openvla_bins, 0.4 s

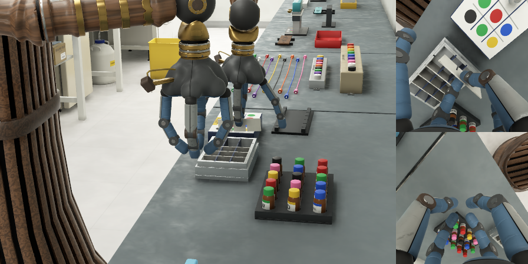R -3 27 1314, 2 95 31, 14 -31 94, 29, tips 0 -24 179, 24 0 179, 0 24 178, -24 0 178. L 112 -34 1780, -3 95 32, 21 -31 93, 0, tips 0 8 178, 116 0 177, 0 -8 178, -116 0 177. Camera 625, -2 -95 -31

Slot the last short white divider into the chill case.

128 128 128 128 128 128 37 128 128 128 128 128 128 128 128 128 128 128 128 114 142 116 128 128 128 0 128 128 128 128 128 128 128 128 128 128 128 128
